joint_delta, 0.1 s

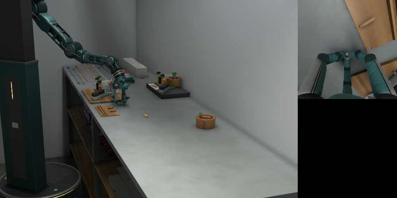R joints 88 42 45 -15 -49 -157, 77 -581 817, 0 0 -100, 27 96 -1, 12, tips 0 -14 152, 12 7 152, -13 8 152. Torso joints 695. Base. Camera -2024 -1818 1526, 86 43 -27, 45 -89 0

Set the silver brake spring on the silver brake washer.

R499493538506470491488t500506497i492496495m507496496 B500500500
